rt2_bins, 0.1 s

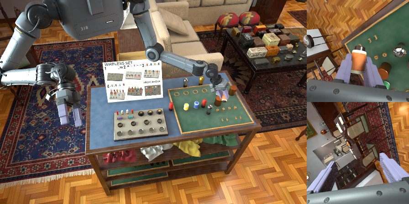R 525 -291 1356, 85 -22 -47, -37 38 -85, 94. L 536 586 1048, 45 34 -83, -76 -34 -55, 29. Base. Camera 1104 -262 2030, -57 33 -75, 50 87 0

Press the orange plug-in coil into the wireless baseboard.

0 128 128 128 128 128 128 0 134 121 127 138 131 116 191 128 128 128
